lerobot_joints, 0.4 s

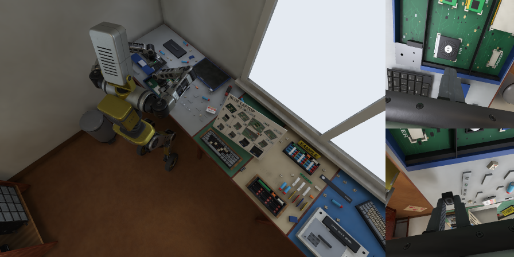R joints 89 6 -117 102 97 -100 20, 299 -107 85, -16 -61 -78, 97 -25 0, 16. L joints 86 36 -104 89 87 -74 -56, 480 169 79, 0 0 -100, -94 34 0, 0. Torso joints 398. Base. Camera -311 -647 1268, 35 22 -91, 48 -88 -2
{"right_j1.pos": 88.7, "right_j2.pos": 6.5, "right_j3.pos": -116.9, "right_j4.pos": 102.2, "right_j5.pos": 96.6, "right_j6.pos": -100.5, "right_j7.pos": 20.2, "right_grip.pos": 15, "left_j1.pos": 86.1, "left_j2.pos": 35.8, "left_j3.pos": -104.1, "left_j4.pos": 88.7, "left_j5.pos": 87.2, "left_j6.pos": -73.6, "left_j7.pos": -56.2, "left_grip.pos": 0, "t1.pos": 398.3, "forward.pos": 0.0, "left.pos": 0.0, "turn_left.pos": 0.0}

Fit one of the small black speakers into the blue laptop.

{"right_j1.pos": 91.7, "right_j2.pos": 0.3, "right_j3.pos": -120.7, "right_j4.pos": 111.3, "right_j5.pos": 83.8, "right_j6.pos": -99.8, "right_j7.pos": 5.5, "right_grip.pos": 0, "left_j1.pos": 86.1, "left_j2.pos": 35.8, "left_j3.pos": -104.0, "left_j4.pos": 88.8, "left_j5.pos": 87.3, "left_j6.pos": -73.7, "left_j7.pos": -56.3, "left_grip.pos": 0, "t1.pos": 397.3, "forward.pos": -0.1, "left.pos": 0.0, "turn_left.pos": 0.0}
